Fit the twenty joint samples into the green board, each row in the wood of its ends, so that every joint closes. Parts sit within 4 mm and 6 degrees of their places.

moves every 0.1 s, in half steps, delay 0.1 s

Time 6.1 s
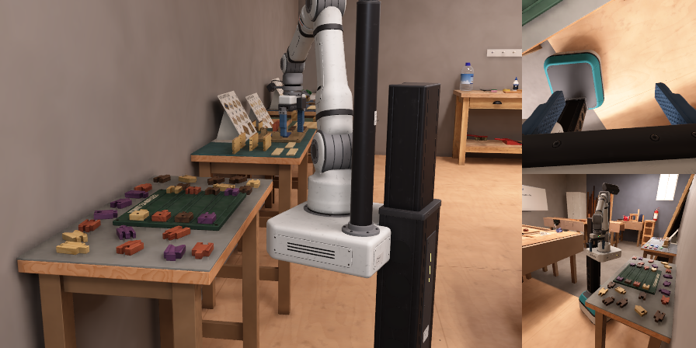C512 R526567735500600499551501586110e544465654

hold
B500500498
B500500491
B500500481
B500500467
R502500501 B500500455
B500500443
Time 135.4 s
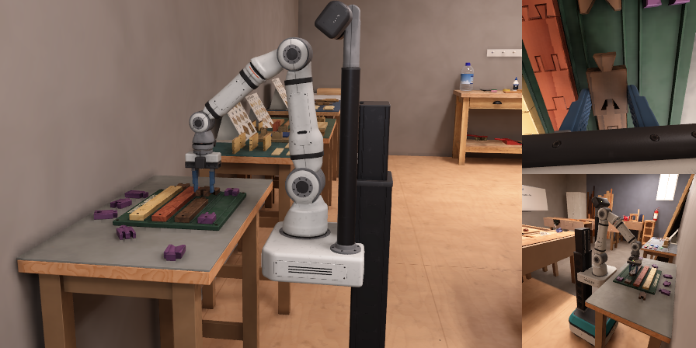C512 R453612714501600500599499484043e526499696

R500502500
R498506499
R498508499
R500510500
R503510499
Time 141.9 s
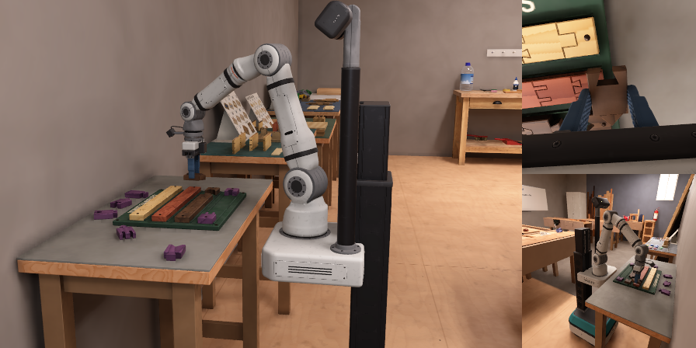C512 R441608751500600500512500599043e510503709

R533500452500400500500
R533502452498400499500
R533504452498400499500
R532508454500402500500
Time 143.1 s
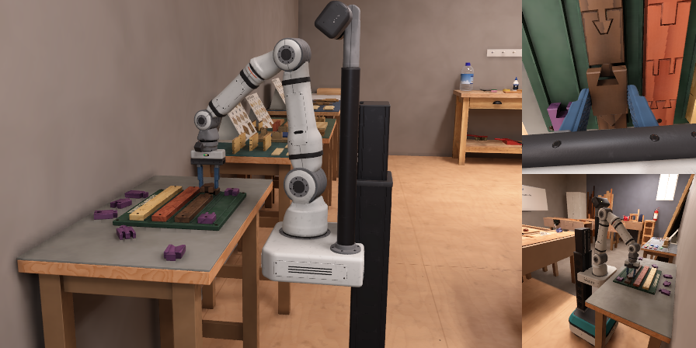C512 R455612730501600499401501516043e524500699

hold
R500502500
R501504498
R501508498
R500508500
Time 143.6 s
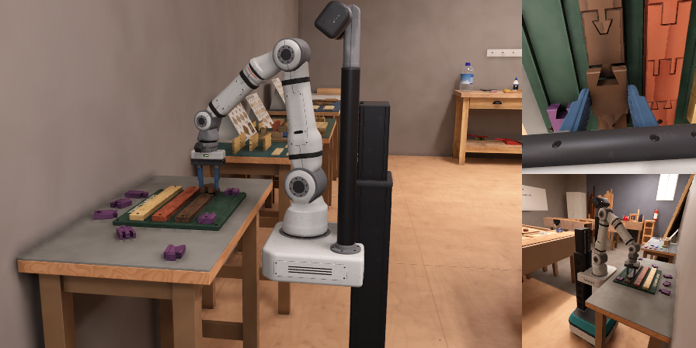C512 R455613730501600499401501516043e524500699

R500510500
R500510500
R501510498
R500510500
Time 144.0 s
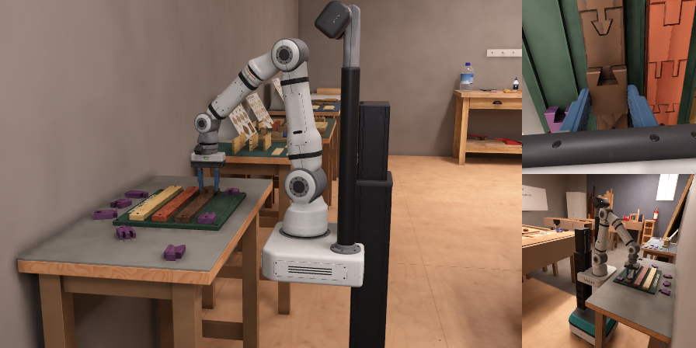C512 R455615730501600499401501516043e523500700

R500510500
R500510500
R500510500
R500510500502500501500
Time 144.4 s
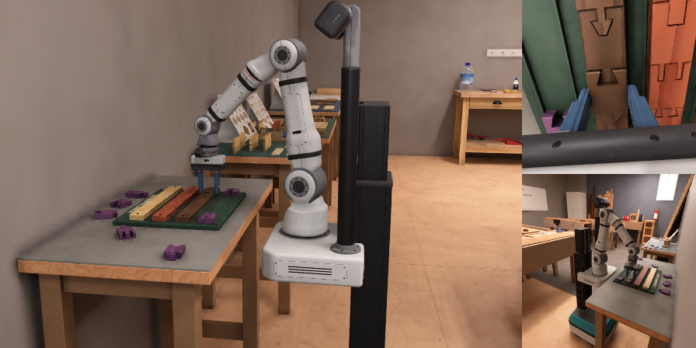C512 R455617730501600499401501516043e521500700

hold
hold
hold
R500500500500500500511
hold
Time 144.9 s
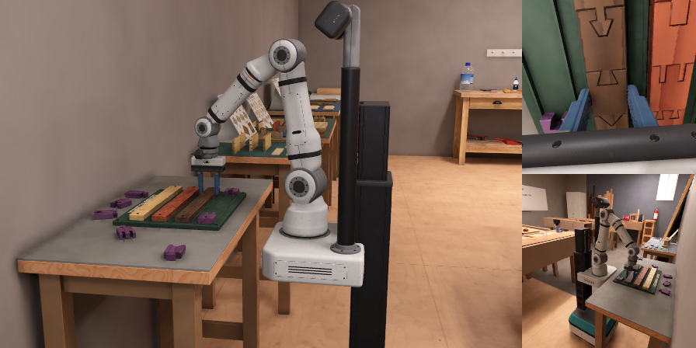C512 R455618730501600500401501516043e521500701

hold
hold
hold
hold
R500480500
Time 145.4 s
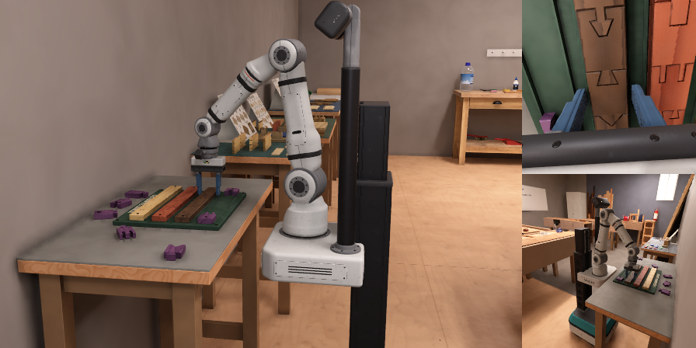C512 R455618730500600500401501516054e521500701

R498462496
R487456475500496500500
R474466448500490500500
R456478413500484500500
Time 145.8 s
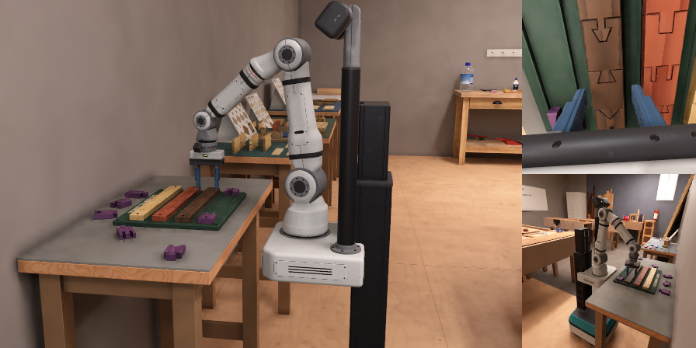C512 R454612727501600500401501514054e524500699

R445486389500482500500
R440492376498480499500
R436496374497478501500
R438498375497478501500
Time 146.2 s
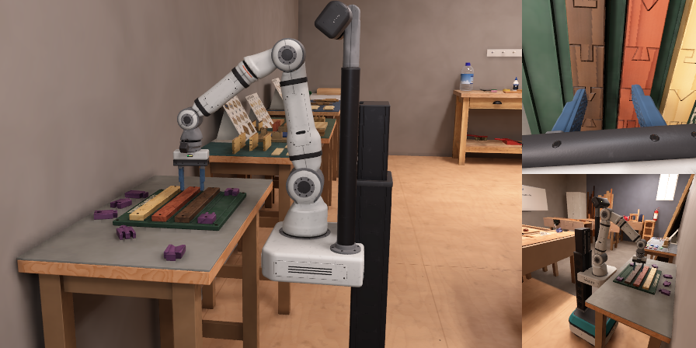C512 R442609704501600500400501501054e521500696

R436500374497478501500
R436500374497478501500
R436502374500478500500
R439502373500478500500
